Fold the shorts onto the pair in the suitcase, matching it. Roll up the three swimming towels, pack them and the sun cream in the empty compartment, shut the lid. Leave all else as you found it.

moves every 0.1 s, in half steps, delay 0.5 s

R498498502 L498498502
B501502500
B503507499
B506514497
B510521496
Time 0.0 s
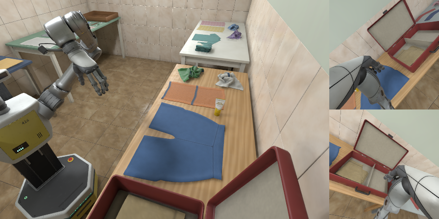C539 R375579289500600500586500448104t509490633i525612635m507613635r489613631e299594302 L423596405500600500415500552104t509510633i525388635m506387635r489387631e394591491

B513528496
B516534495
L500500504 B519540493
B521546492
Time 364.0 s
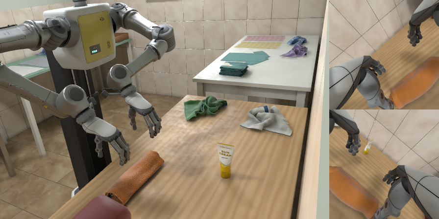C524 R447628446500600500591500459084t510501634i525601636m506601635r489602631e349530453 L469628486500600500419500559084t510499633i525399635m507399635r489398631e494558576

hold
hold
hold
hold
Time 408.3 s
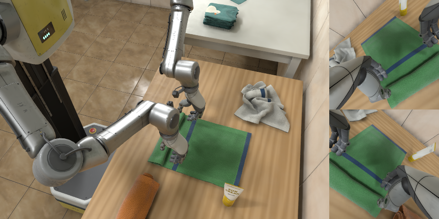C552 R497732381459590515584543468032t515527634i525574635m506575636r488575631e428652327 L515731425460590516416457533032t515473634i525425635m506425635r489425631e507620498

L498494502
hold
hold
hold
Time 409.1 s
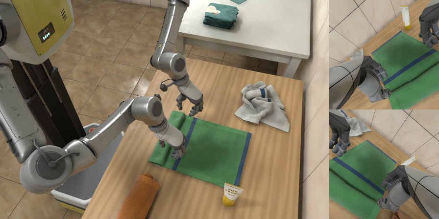C552 R498725381481598508591521465032t515527634i525574635m506575636r488575631e422653323 L516725425481598508409479535032t515473634i525425635m506425635r489425631e507620505

Re508514497 L498496502e502506502
Re508514497 Le504504501
Re509516495 Le504506501
R498496502e509516495 Le504508501
Re509518495 Le502508502
Re509518495 Le502508502
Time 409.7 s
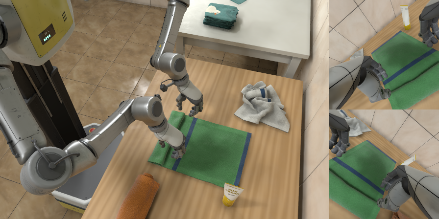C552 R498725381481598508591521465032t515527634i525574635m506575636r488575631e422654323 L516725425481598508409479535032t515473634i525425635m506425635r489425631e507621505

Re509520495 Le502510504
Re509520495 Le502510502
Re509520495 Le500508502
Re509518495 Le500510502
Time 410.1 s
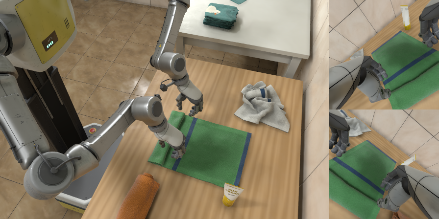C552 R498725381481598508591521465032t515527634i525574635m506575636r488575631e423658321 L516725425481598508409479535032t515473634i525425635m506425635r489425631e508622506

Re510518497 Le500510502
Re510518497 L498500500e500510502
Re508516497 Le500508500
R498498500e508512499 Le498506500
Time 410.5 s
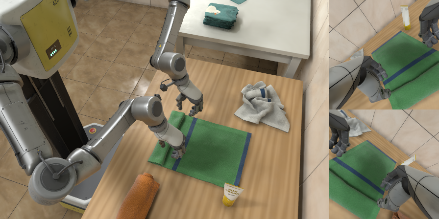C552 R498725381481598508591521465032t515527634i525574635m506575636r488575631e424662319 L516725425481598507409479535032t515473634i525425635m506425635r489425631e508624508

R498500500e506510499 Le500506500
Re506508501
L498500502
R498500502
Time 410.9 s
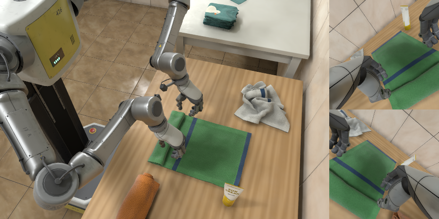C552 R498725381481598508591521465032t515527634i525574635m506575636r488575631e426666318 L516725425481598507409479535032t515473634i525425635m506425635r489425631e508626509

hold
hold
hold
R508498497 L510500497
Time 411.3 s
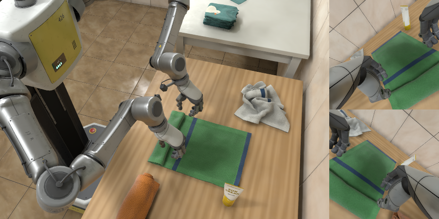C552 R498725381481598508591521465032t515527634i525574635m506575636r488575631e426668317 L516725425481598508409479535032t515473634i525425635m506425635r489425631e508627509

R521498493498500498500 L521498493500502498500
R535500490 L533498488
R543500487499500496500 L542500485498500496500
R552500483499498496500 L552500481498502496500e501506480
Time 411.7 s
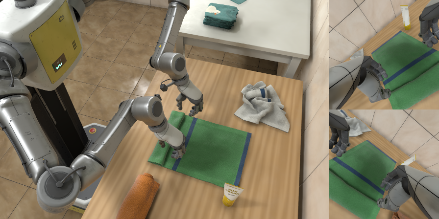C552 R498725381480598508591521465032t515527634i525574635m506575636r488575631e426668317 L516725425481598508409479535032t515473634i525425635m506425635r489425631e508627510

R560500480497498494500 L560500478498502496500e501504476
R564500480 L562502478497502494500e501510474
R562502480497500494500 L560504478497502494500e501516474
R558500483499498494500 L560500478497500494500e501516474
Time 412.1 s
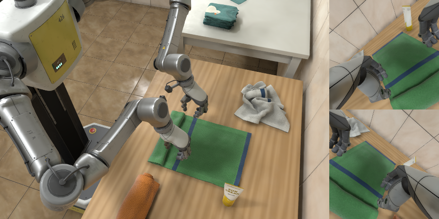C552 R503725380481598507592520465032t515527634i525574635m506575636r488575631e428668318 L520725424481598508409480536032t515473634i525425635m506425635r489425631e508627508

R552504481499498494500 L554502481497500494500e500518470
R552504483497498494500 L550504482497502494500e501516474
R550506484497500494500 L548506482497502494500
R549506486497500492500 L548506484497502494500
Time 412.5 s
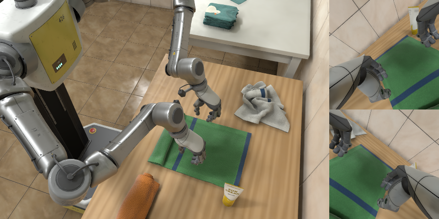C552 R518726375484598506592517466032t515527634i525574635m506575636r488575631e433667321 L535726418484599507409483538032t515473634i525425635m506425635r489425631e508628504

R545510486 L544510484497502494500
R543508487499498494500 L542508485497502494500
R539510487497498494500 L538508485497502494500
R537510487497498494500 L537508487497500494500
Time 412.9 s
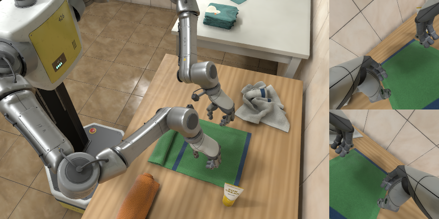C552 R529727371486599505593515467032t515527634i525574635m506575636r488575631e438666326 L546727414487599505409486539032t515473634i525425635m506425635r489425631e508631498

R537510487497500494500 L535510488497500494500
R533510490499500494500 L533512490497502494500e496526468
R531510490499498494500e519508520 L531512490497502494500e494524469
R529512490497498494500 L529510490497502494500
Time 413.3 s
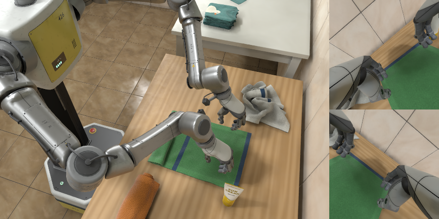C552 R541729367490599504594511468032t515527634i525574635m506575636r488575631e442666331 L558729410490599504409490541032t515473634i525425635m506425635r489425631e508635493

R525512493497498494500 L525510491
R521516493497498494500 L521516493497502494500
R521516493497500494500 L521516493
R519520494 L519520494499500496500
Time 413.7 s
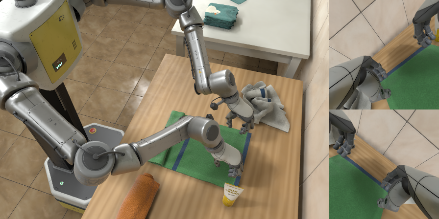C552 R549732364493600502595507468032t515527634i525574635m506575636r488575631e446668335 L567733407494600502409493542032t515473634i525425635m506425635r489425631e507640488

R518526496499500496500 L515526494499500496500
R513530494 L512532497
R508532497 L508532499
R504526499 L502528500
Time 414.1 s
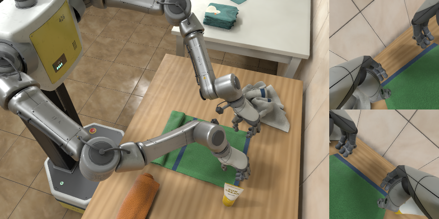C552 R556736362496600501595504470032t515527634i525574635m506575636r488575631e449669339 L573736404497600501410497543032t515473634i525425635m506425635r489425631e506645483

R500520502 L500518500
R498508500
L496500502
R498502500
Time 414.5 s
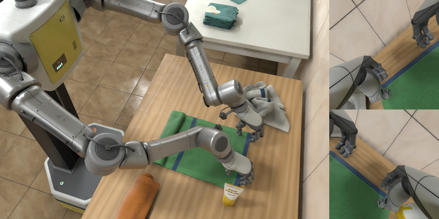C552 R560741361498600500595502470032t515527634i525574635m506575636r488575631e451672345 L577741403498600501410498543032t515473634i525425635m506425635r489425631e503652478

hold
Rt500502500i500498500m500497499r500498500 Lt500498500i500502500m500501500r500502500
Rt501505500i500495500m500494499r500495500 Lt501495500i500505500m500505500r500505500
Ri500495500r500495500
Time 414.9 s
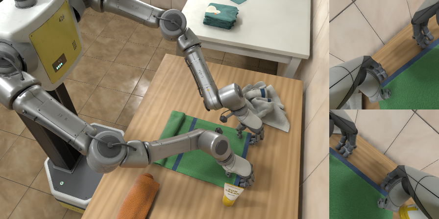C552 R561745360498600500595502470032t515526634i525574635m506575636r488575631e452675348 L578745402499600501410498543032t515473634i525425635m506425635r489425631e502657475

Rt501505500i500495500m500496500r500495500 Li500505500m500505500r500505500
Rt501505500i500495500m500496500r500495500 Lt501496500i500505500m500505500r500505500
Ri500495500m500496500r500495500 Lt501496500i500505500m500505500r500505500
Rt501505500i500494500m500496500r500495500 Lt501495500i500505500m500505500r500505500
Rt501506500i500494500m500496501r500495500 Lt501495500i500506500m500505500r500505500
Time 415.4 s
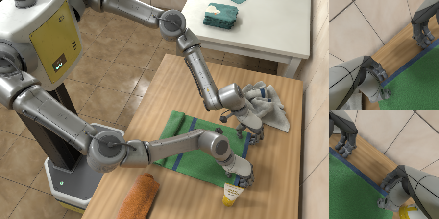C552 R561745360498600500595502470029t515527634i525573635m506572635r489573631e452675348 L578746402499600501410498543031t515473634i525427635m506426635r489427631e501657474

Rt501506500i500494500m500496501r500494500 Lt501494500i500506500m500505500r500505500
Rt501507500i500494500m500495500r500494500 Lt501494500i500506500m500505500r500505500
Rt501507500i500494500m500494500r500494500 Lt501493500i500506500m500505500r500505500
Rt501508499i500494499m500494499r500494500 Lt501493500i500506500m500505500r500505500
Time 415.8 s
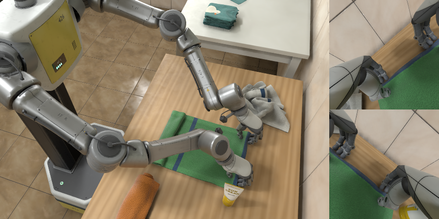C552 R561745360498600500595502470020t515531635i525566636m506567635r489567632e452675348 L578745402499600501410498543021t515471634i525434636m506433635r489433631e501657474

Rt501509499i500493498m500494499r500494500 Lt501492500i500507499m500505500r500505500
Rt501509499m500494500r500495499 Lt501494499m500505499r500505500
Rt501503499i499496499m500495500 Lt501496499m500506500r500505500
Rt502512496i498495498m500497498 Lt502486496i498506498m500504498
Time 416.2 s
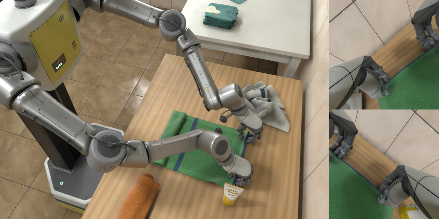C552 R561745360498600500595502470010t516534635i525559636m506562636r489560632e452675348 L578745402499600501410498543011t516467635i525440636m506439635r489439631e501657474

Rt504530488i495486494m499493495 Lt504469489i496514494m500507496
Rt506544479i494479490m499489493 Lt506455478i494522489m499511492
Rt507547475i494476488m499487493 Lt507452474i493524487m499514492
Rt507546475i494475487 Lt507453475
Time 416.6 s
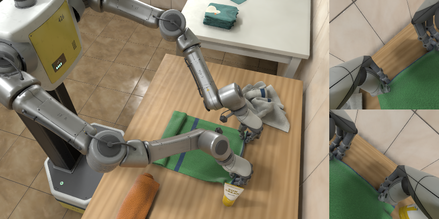C552 R561745360498600500595502470001t516538636i526554636m507556636r489553632e452675348 L578745402499600501410498543003t516464636i525446636m506443636r489446632e501657474

Rt507546475 Lt507454475
Rt507546474 Lt506455475m502512493
Rt507546474m496486492 Lt506456475
Rt507546474 Lt506456475
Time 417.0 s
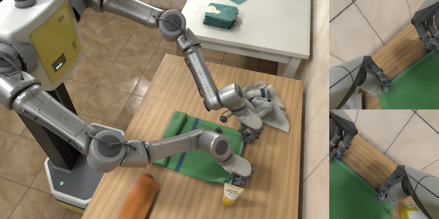C552 R561745360499600500595502470000t517540635i524554636m507555635r489552631e452675348 L578745402499600501410498543000t516462635i525447635m506444636r489449632e501657474

Rt507546474 Lt506456476m500513493
Rt507546474 Lt506456476
Rt507546474 Lt506456476
Rt507546474 Lt506456476
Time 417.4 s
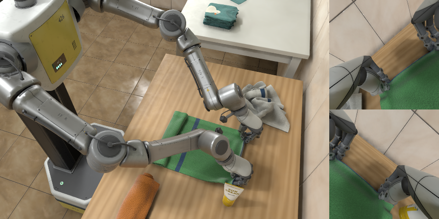C552 R561745360499600500595501470000t517541635i526553635m509556636r489552631e452675348 L578745402499600501410498543000t517460635i526446636m504445635r489449631e501657474

Rt507546474m496485492 Lt506456476
Rt507546474 Lt506456476
Rt507546475 Lt506456476
Rt507545475 Lt506456476
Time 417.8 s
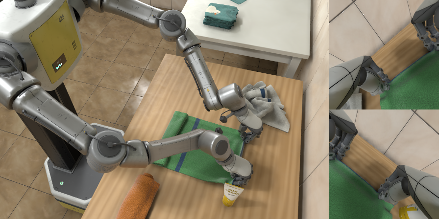C552 R561745360499600500595501470000t517541635i526553635m510556636r489552631e452675348 L578745402499600501410499543000t517459635i526446636m503447635r489450631e501657474

Rt506545475 Lt506456476
Rt506545475 Lt506456475
Rt506545475 Lt506456475
Rt506545475 L496500502t506456475
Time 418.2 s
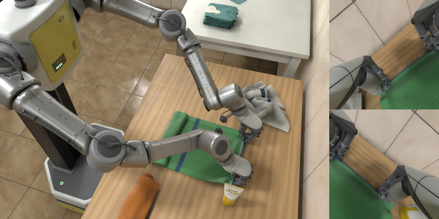C552 R561745360499600500595501470000t517541635i526553635m505554635r489551631e452675348 L578745402499600501410499543000t517459635i526446636m502448634r489451631e501657474

R494494503t506545475 L495492505t506456476
R492482503500500502500t506545475 L491480505500500502500t506457476
R489468505t506545475 L487466508t506457475e511468511
R483454508500500502500t506545475e499474480 L481454510500500502500t506457475
R477444509502500504500t506545475 L473444511501500504500t506457476
R475436509502500504500t506545475 L471436512t506457476
R471434512504500503500t506545475 L470434514499500506500t506457476
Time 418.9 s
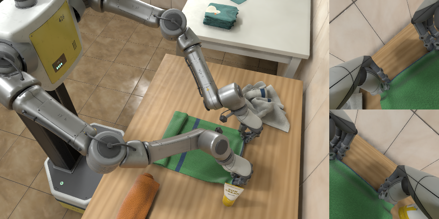C552 R560745361498600500595502470000t517542635i526554636m505554635r489551631e452674347 L578745403498600501410498543000t517458635i526446636m502448634r489451631e502656475

R469434512505500505500t506545475 L468434514499502508500t506457476
R468434514505498505500t506545475 L466434514501502508500t506457476e505444526
R466434514507498505500t506545475 L464434515501500508500t506457476e503444520
R461436513507500505500t506545475 L464436515499500506500t506457476e501448524
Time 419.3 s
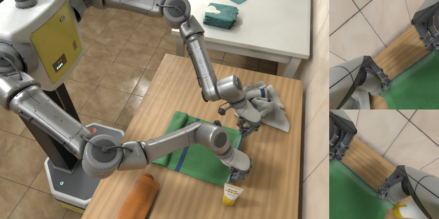C552 R557735362496600501595504470000t517542635i526554636m505554635r489551631e450670341 L574735404497600501410497543000t517459635i526446636m502448634r489451631e505646481

R461438513505500505500t506545475 L462440515499500506500t506457476
R460442517505500505500t506545475e491466479 L460444517499500508500t506457476
R460446517505500505500t506545475 L458446519499500508500t506457476
R458450517505500505500t506545475 L458452519501500508500t506457476
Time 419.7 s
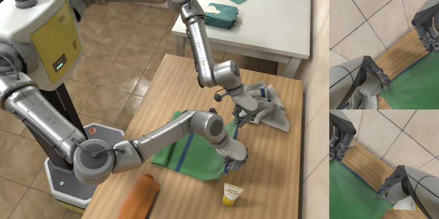C552 R550721365494600504595507471000t517542635i526554636m505554635r489551631e447663334 L567720407492600501410493544000t517459635i526446636m502448634r489451631e508634490

R456456518505500507500t506545475 L456456518503500510500t506457476
R452460518505502509500t506545475 L452458518503500510500t506457476
R448458519505502511500t506545475 L448458519503498510500t506457476e492462515
R444458521503502512500t506545475 L444460521505498511500t506457476e490460513
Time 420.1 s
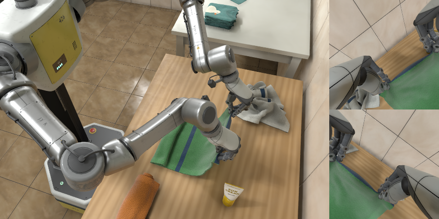C552 R543709367491599508595511471000t517542635i526554636m505554635r489551631e444657327 L560709409489599499411490544000t517459635i526446636m502448634r489451631e508622497

R442460523503502512500t506545475 L442460523505498511500t506457476e490464515
R441462526503502512500t506545475 L440462524505498511500t506457476e490468517
R440464524503502512500t506544475 L439466526505498511500t506457476e490470517
R439468524503502512500t506544475 L437468524505498511500t506457476e488470518
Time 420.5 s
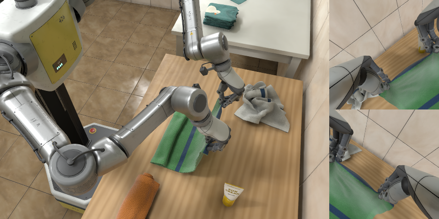C552 R533700371487599511594516470000t517542635i526554636m505554635r489551631e441652323 L550700413483599500411485543000t517459635i526446636m502448634r489451631e506613504

R437470524503502512500t506544475 L437472524505498511500t506457476e488472518
R435474526503502512500t506544475 L437476524505498511500t506457476e490476515
R437480526503502512500t506544475 L437480524505498511500t506457476e490480515
R439486526503502512500t506544475 L437488526505498511500t506457476e492486515
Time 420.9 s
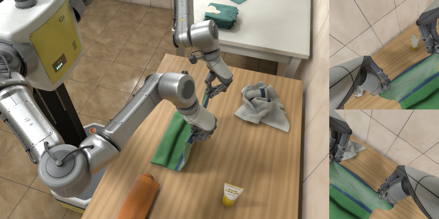C552 R519690377479597514592524469000t517542635i526554636m505554635r489551631e438647319 L536690419475597503412476541000t517459635i526446636m502448634r489451631e504604509

R439492526506502513500t506544475 L439494524505500511500t506457476e494488513
R439498524506500513500t506544475 L439498524506500513500t506457476e495492509
R437506524506498515500t506544475 L437506524506500515500t506457476e497496508
R435512526506498517500t506544475 L435512524506502515500t506457476
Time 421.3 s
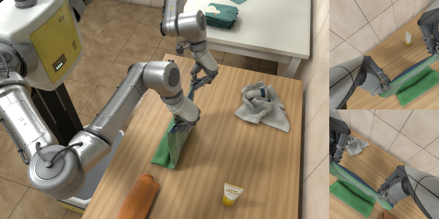C552 R505685382473595517589532468000t517542635i526554636m505554635r489551631e435643317 L522685424468595506413468538000t517458635i526446636m502448634r489451631e501598514

R435514526506500517500t506544475 L435516526506502515500t506457476
R435520526506500517500t506544475 L437520526506502517500t506457476
R435524526506498515500t506544475 L437522526506502517500t506457476
R437526526506498515500t506544475 L437526526506502515500t506457476
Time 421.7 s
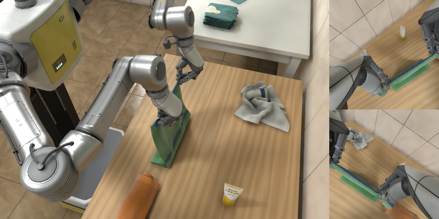C552 R492684387465591520586540469000t517542635i526554636m505554635r489551631e433642315 L508684430460591509416459536000t517458635i526446636m502448634r489451631e499594518

R439528526506500515500t506544475 L439530524506500515500t506457476e505510495
R442530523506500515500t506544475 L442532523508500515500t506457476
R446532521506498515500t506544475 L446532521506502515500t506457476
R450536518506498515500t506544475 L450534518506502513500t506457476
